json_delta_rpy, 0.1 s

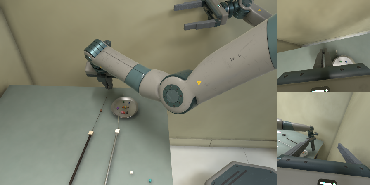R 625 121 318, 40 91 -7, 91 -39 13, 128. L 696 441 53, 30 -24 -92, -64 -77 -1, 7. Camera 0 745 712, 61 -40 -68, -55 -83 0

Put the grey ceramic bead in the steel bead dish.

{"left": {"position": {"x": -18.3, "y": 2.1, "z": -1.2}, "rotation": {"roll": -0.2, "pitch": -1.0, "yaw": 3.8}, "grip": 0.04}}
